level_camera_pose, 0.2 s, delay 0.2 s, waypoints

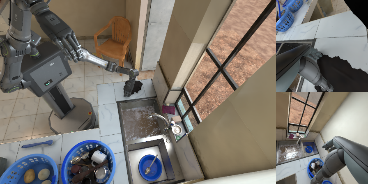R -273 444 533, 0 100 0, 84 0 -55, 114, tips 18 -13 147, 25 124 148, 5 125 149, -15 125 145, -33 123 122. L 9 1268 923, 18 96 22, 57 -29 77, 109, tips 18 8 148, 25 -119 149, 6 -119 149, -15 -121 145, -33 -118 125. Camera 2103, 7 81 58, 100 -8 0
R432611383500600500584500445114t500500500i500500500m500500500r500500500l500500500 L502817481518596522557471577109t500500500i500500500m500500500r500500500l500500500

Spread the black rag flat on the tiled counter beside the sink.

L502816480518595524555470578114m497485499l499499499
